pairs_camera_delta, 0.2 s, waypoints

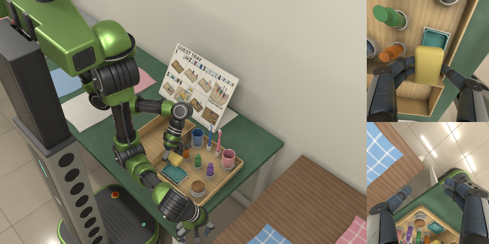R 38 396 1229, -1 70 72, -99 11 -12, 65, tips 0 -42 146, 12 41 147, -12 41 147. L -45 152 1527, -1 69 72, -58 58 -57, 47, tips 0 32 145, 12 -31 147, -12 -32 147. Base. Camera 1312, 0 -69 -72

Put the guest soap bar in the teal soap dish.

R: position x=-1 y=-1 z=+0 rotation rx=+0.3 ry=-0.5 rz=-0.6 grip=+1 thumb thumb_x=+0 thumb_y=-1 thumb_z=+0 index index_x=+0 index_y=+1 index_z=+0 middle middle_x=+0 middle_y=+0 middle_z=+0 | L: position x=+7 y=+35 z=+8 rotation rx=+0.1 ry=+5.8 rz=+5.5 grip=-15 thumb thumb_x=+0 thumb_y=-13 thumb_z=-3 index index_x=+0 index_y=+12 index_z=-3 middle middle_x=+0 middle_y=+10 middle_z=-3 | base forward=+0 left=+0 turn_left=+0.0
